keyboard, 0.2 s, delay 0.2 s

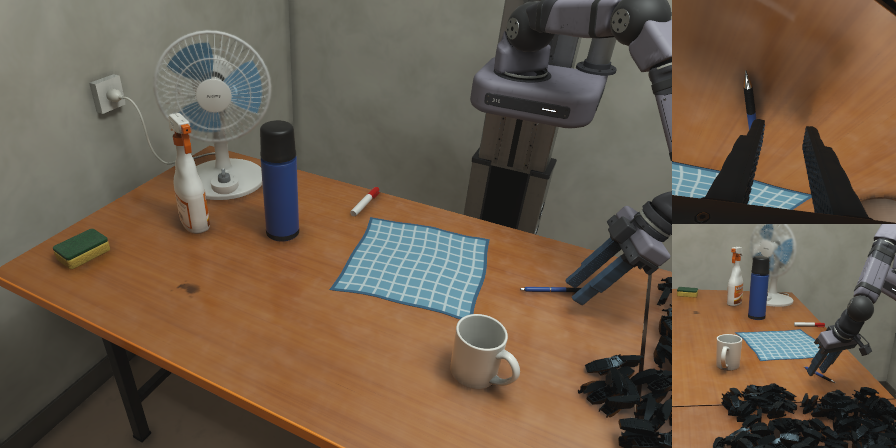R 465 667 782, -49 87 5, -11 0 -99, 39. Camera 707, 0 56 83, 100 -1 0

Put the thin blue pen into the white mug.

> d10 w15 q2
